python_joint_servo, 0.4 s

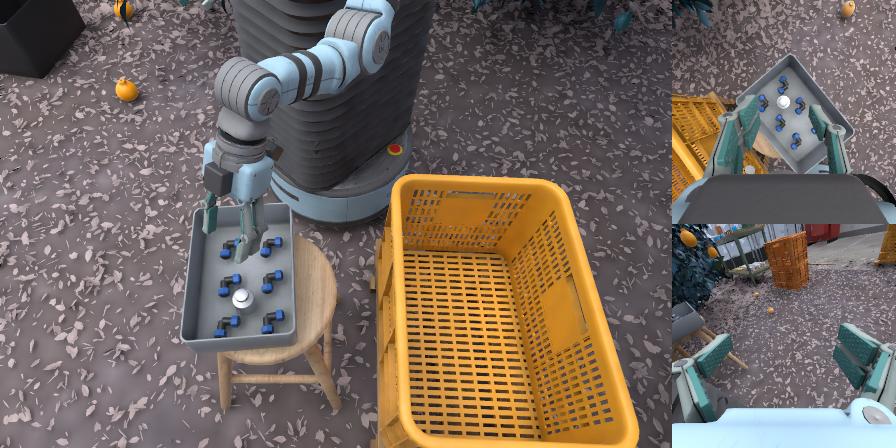R joints -59 36 104 -145 -31 8, 214 -338 617, 95 13 -29, 6 -97 -23, 120. L joints 45 16 66 10 -87 3, 586 342 696, 41 7 -91, 18 -98 0, 65. Torso joints 152. Camera 700 678 1247, -38 -36 -85, -71 71 1
right.servo_j([-1.031, 0.633, 1.813, -2.534, -0.533, 0.142])
right.gripper.move(0.120)
left.servo_j([0.792, 0.274, 1.147, 0.182, -1.515, 0.053])
left.gripper.move(0.065)
torso.move(0.152)

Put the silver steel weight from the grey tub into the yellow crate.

right.servo_j([-1.045, 0.647, 1.833, -2.500, -0.532, 0.116])
left.servo_j([0.797, 0.275, 1.152, 0.181, -1.527, 0.053])
torso.move(0.107)
